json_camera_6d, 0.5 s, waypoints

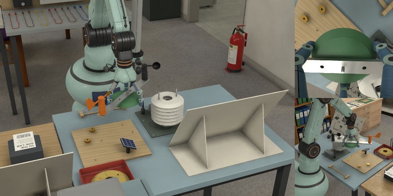R -88 3 1647, 0 88 48, 86 -25 44, 128, tips 0 -74 148, 62 35 147, -61 34 147. Base. Camera 979, 0 -87 -49
{"arm": {"position": [-0.088, 0.003, 1.647], "rotation": [-0.506, -0.415, 0.757, 0.863, -0.248, 0.441], "gripper": 0.128, "thumb": [0.000, -0.074, 0.148], "index": [0.062, 0.035, 0.147], "middle": [-0.061, 0.034, 0.147]}, "base": [0.000, 0.000, 0.000]}

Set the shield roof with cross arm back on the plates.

{"arm": {"position": [0.050, -0.065, 1.647], "rotation": [-0.013, -0.487, 0.873, 1.000, -0.016, 0.007], "gripper": 0.113, "thumb": [0.000, -0.050, 0.150], "index": [0.032, 0.016, 0.149], "middle": [-0.031, 0.016, 0.148]}, "base": [0.000, 0.000, 0.000]}
